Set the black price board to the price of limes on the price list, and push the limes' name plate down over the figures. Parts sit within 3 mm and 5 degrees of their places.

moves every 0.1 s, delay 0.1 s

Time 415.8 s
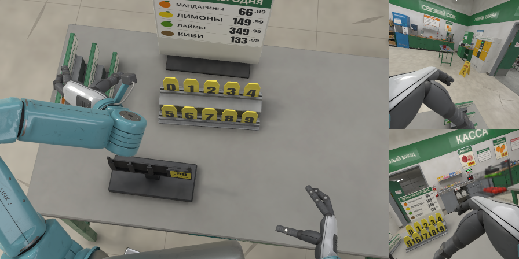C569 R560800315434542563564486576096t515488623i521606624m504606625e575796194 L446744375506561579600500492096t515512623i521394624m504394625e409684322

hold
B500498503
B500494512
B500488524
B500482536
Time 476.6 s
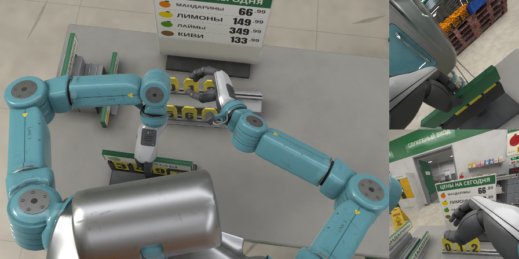C569 R500791392425557532529486595023t515527625i521565625m504565625e589768312 L470808349496600499511501599006t515464624i522444626m504442625e410762367

L499510500
L499510500
L500510500
L500510500
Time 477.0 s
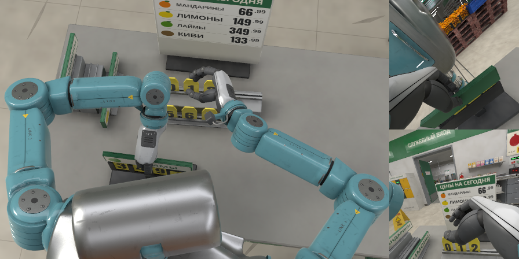C569 R500791392424557532529486595023t515527625i521565625m504565625e589768312 L470811349496600499511501599006t515464624i522444626m504442625e410763366

L500510500
L499510500
L499510500
L499510500
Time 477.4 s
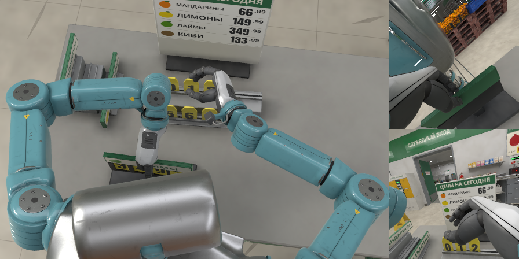C569 R500791392424557532529486595023t515527625i521565625m504565625e589768312 L470813349496600499511501599006t515464624i522444626m504442625e410764366

L500510500
L499512500
L499514500
L499516500
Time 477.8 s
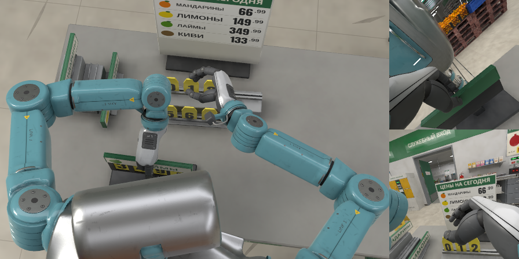C569 R500790392425557532529486595023t515527625i521565625m504565625e589768312 L470814349496600499511501599006t515464624i522444626m504442624e410764366

L500500501
hold
hold
hold
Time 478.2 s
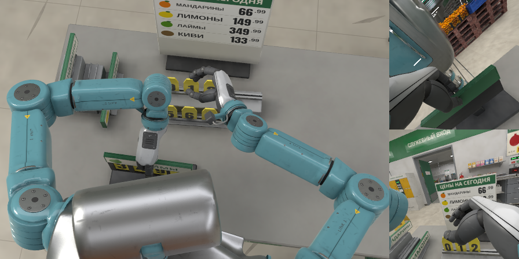C569 R500791392424557532529486595023t515527625i521565625m504565625e589768312 L470814349495600499511502599006t515464624i521444626m504442624e410764366

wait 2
L499503500t506460478i497528485
L499504500t502481493i499513495m500506498
L499503500t500501500i500499500m500499500
L499501500
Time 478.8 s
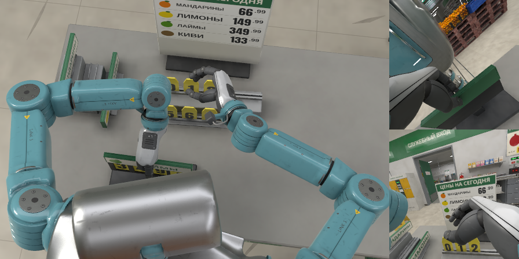C569 R500790392424557532529486595023t515527625i521565625m504565625e589768312 L470814349496600499511501599007t515465624i522443626m504442625e410764366

L499498500t500501500i500498500m500498500
L500495500t500501500i500498500m500498500
L500489500t500503500i500497500m500496500
L500485501t501509499i499491499m500491500
